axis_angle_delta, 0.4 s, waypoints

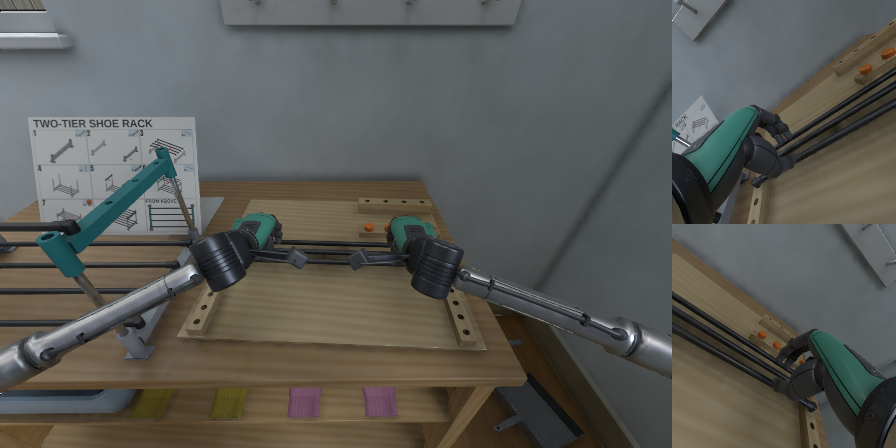R 603 -124 74, 42 -2 -91, 91 -4 42, 23, tips 15 28 125, 24 66 126, 6 66 126, -10 40 66, -21 39 60. L 614 136 74, 42 -1 -91, -90 4 -42, 23, tips 15 -28 124, 24 -65 125, 6 -66 126, -9 -40 66, -22 -40 59. Base. Head 0 27. Camera 166 0 471, 80 0 -60, 0 -100 0

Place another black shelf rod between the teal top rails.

right position: 0.0 0.0 -3.0; rotation: 0.07 0.94 0.32 0.1; gripper: 1.0; thumb: 0.0 0.6 0.0; index: 0.0 -0.6 0.0; middle: 0.0 -0.6 0.0; ring: 0.0 0.0 0.0; little: 0.0 0.0 0.0
left position: 0.1 0.0 -3.0; gripper: 1.2; thumb: 0.0 -0.5 0.0; index: -0.1 0.5 0.0; middle: 0.0 0.7 0.0; ring: 0.0 0.0 0.0; little: 0.0 0.0 0.0
base: 0.0 0.0 0.0
